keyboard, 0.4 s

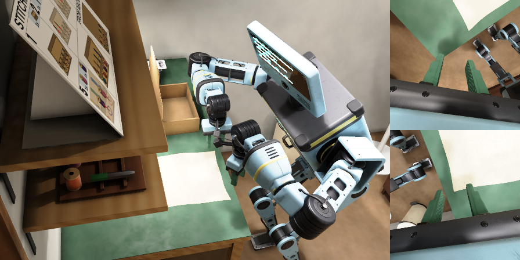R 137 1180 1183, 2 100 -1, -99 1 -17, 40. L 196 1064 911, 1 100 0, 59 0 81, 40. Base. Camera 1255, 3 68 73, 100 -5 0

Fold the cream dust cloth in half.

R> a1 f32 s1 L> a12 f63 w44 e26
